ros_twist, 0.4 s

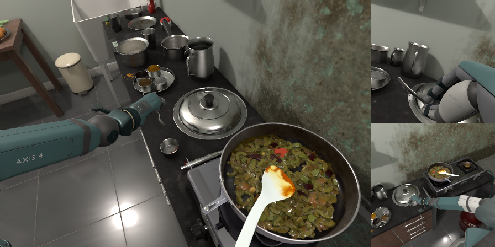R 147 700 99, -21 54 -81, 52 76 38, 0, tips 16 40 123, 21 53 125, 5 53 124. Camera 482 286 589, -32 58 -74, 92 38 -10

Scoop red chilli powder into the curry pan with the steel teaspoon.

twist: {linear: {x: 0.032, y: -0.057, z: 0.023}, angular: {x: 0.61, y: 0.16, z: -0.16}}
gripper: {position: 0.000}
thumb: {thumb_x: 0.000, thumb_y: -0.003, thumb_z: 0.003}
index: {index_x: 0.000, index_y: 0.000, index_z: 0.000}
middle: {middle_x: 0.000, middle_y: 0.000, middle_z: 0.000}
